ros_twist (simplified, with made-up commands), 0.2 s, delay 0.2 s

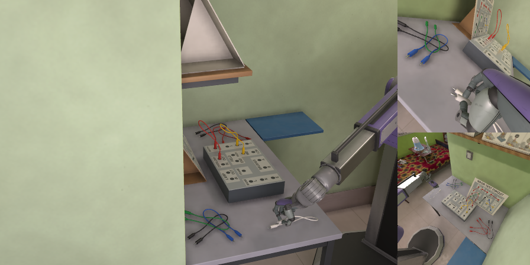R 736 -20 854, 8 2 -100, -16 -99 -3, 0, tips 17 37 104, 20 56 103, 7 33 70, -8 29 64, -17 31 57. Base. Camera 1762 848 1928, -53 -71 -47, -80 60 0

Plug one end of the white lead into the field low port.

twist: {linear: {x: -0.011, y: -0.008, z: 0.141}, angular: {x: -0.07, y: 0.25, z: 1.09}}
gripper: {position: 0.000}
thumb: {thumb_x: 0.000, thumb_y: 0.000, thumb_z: 0.000}
index: {index_x: 0.000, index_y: 0.000, index_z: 0.000}
middle: {middle_x: 0.000, middle_y: 0.000, middle_z: 0.000}
ring: {ring_x: 0.000, ring_y: 0.000, ring_z: 0.000}
little: {little_x: 0.000, little_y: 0.000, little_z: 0.000}
cmd_vel: {linear: {x: 0.000, y: 0.000}, angular: {z: 0.00}}
